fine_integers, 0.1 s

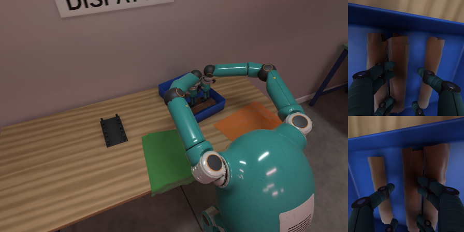R 640 -97 53, 24 2 -97, -96 -13 -24, 49, tips 0 -33 145, 12 33 147, -12 32 146. L 628 5 55, 23 3 -97, 96 14 24, 48, tips 0 33 145, 12 -32 147, -12 -32 146. Base. Camera -237 540 977, 62 -31 -72, -44 -90 1
64022,-9689,5289,-22258,19409,-2486,4865,0,-3311,14547,1152,3284,14691,-1152,3244,14632,62806,510,5495,19392,22514,2644,4847,0,3336,14542,1152,-3231,14664,-1152,-3211,14625,0,0,0

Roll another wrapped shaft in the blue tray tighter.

64329,-9651,4958,-22244,19409,-2485,4899,0,-3358,14532,1151,3323,14682,-1152,3322,14705,63088,582,5050,19390,22508,2644,4871,0,3355,14493,1151,-3195,14636,-1152,-3221,14618,-14,23,0
